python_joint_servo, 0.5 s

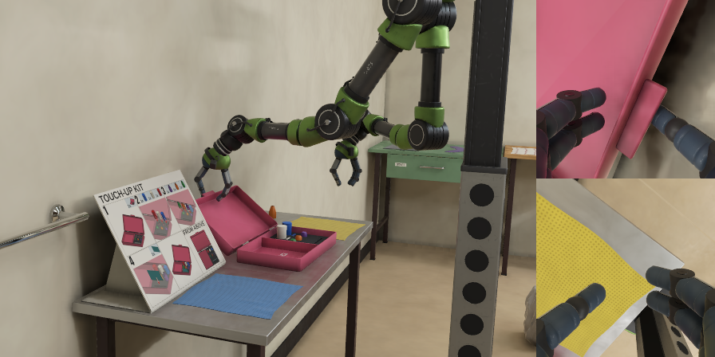R joints 42 -9 108 40 -92 101, 377 -393 1000, 0 0 -100, -76 -65 0, 33, tips 0 -25 145, 12 25 147, -12 25 147. L joints -17 27 61 -26 -47 -141, 702 76 1007, 12 -1 -99, 97 20 12, 35, tips 0 28 146, 12 -25 147, -12 -25 147. Torso joints 844. Base. Camera -153 1942 1418, 33 -93 -17, -94 -34 2
right.servo_j([0.736, -0.154, 1.879, 0.694, -1.607, 1.767])
right.gripper.move(0.033)
right.move_thumb(0.000, -0.025, 0.145)
right.move_index(0.012, 0.025, 0.147)
right.move_middle(-0.012, 0.025, 0.147)
left.servo_j([-0.290, 0.471, 1.071, -0.455, -0.829, -2.453])
left.gripper.move(0.035)
left.move_thumb(0.000, 0.028, 0.146)
left.move_index(0.012, -0.025, 0.147)
left.move_middle(-0.012, -0.025, 0.147)
torso.move(0.844)
base.move(0.000, 0.000, 0.000)

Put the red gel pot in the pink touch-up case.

right.move_index(0.012, 0.024, 0.147)
left.servo_j([-0.346, 0.177, 1.700, -0.435, -1.095, -2.536])
left.gripper.move(0.032)
left.move_thumb(0.000, 0.025, 0.146)
